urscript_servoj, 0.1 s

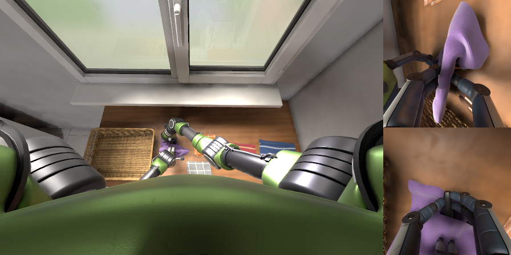R joints -43 20 41 47 -57 85, 375 152 21, -1 0 -100, 41 -91 0, 9, tips 0 -12 145, 12 13 147, -12 14 147. L joints -36 -29 96 0 -67 36, 295 130 47, 64 0 -77, -77 0 -64, 0, tips 0 5 142, 12 -5 145, -12 -6 145. Torso joints 786. Base. Head 0 69. Camera 88 1 1016, 36 0 -93, 0 -100 0
servoj([-0.7570, 0.3561, 0.7185, 0.8168, -0.9971, 1.4770]) # right
rq_move(238) # right
set_thumb([0.000, -0.012, 0.145]) # right
set_index([0.012, 0.013, 0.147]) # right
set_middle([-0.012, 0.014, 0.147]) # right
servoj([-0.6339, -0.4978, 1.6718, 0.0006, -1.1774, 0.6334]) # left
rq_move(255) # left
set_thumb([0.000, 0.005, 0.142]) # left
set_index([0.012, -0.005, 0.145]) # left
set_middle([-0.012, -0.006, 0.145]) # left
set_torso([0.786])
set_base([0.000, 0.000, 0.0000])
set_head([-0.0007, 1.1997])

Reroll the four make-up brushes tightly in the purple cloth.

servoj([-0.7522, 0.3804, 0.6809, 0.8227, -0.9910, 1.4621]) # right
rq_move(255) # right
set_thumb([0.000, 0.005, 0.137]) # right
set_index([0.012, 0.000, 0.141]) # right
set_middle([-0.012, 0.000, 0.141]) # right
set_thumb([0.000, -0.012, 0.132]) # left
set_index([0.012, 0.011, 0.136]) # left
set_middle([-0.012, 0.011, 0.137]) # left
